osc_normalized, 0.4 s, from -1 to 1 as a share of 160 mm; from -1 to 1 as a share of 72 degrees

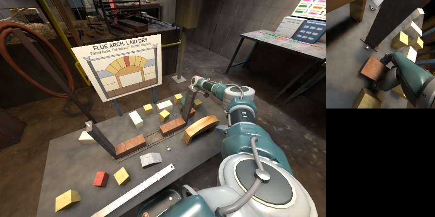R 522 -477 52, 0 -26 -96, -1 96 -26, 58, tips 15 11 125, 23 85 126, 7 85 126, -10 40 66, -21 39 60. Base. Camera 122 -43 683, 58 -32 -75, -48 -88 0

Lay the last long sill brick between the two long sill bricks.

[0.025, 0.017, 0.192, 0.002, 0.002, -0.049, 0.24, 0.019, 0.243, -0.061, -0.006, -0.098, -0.015, -0.006, -0.118, -0.029, -0.001, 0.002, -0.012, 0.002, 0.003, -0.016, 0.000, 0.000, 0.000]
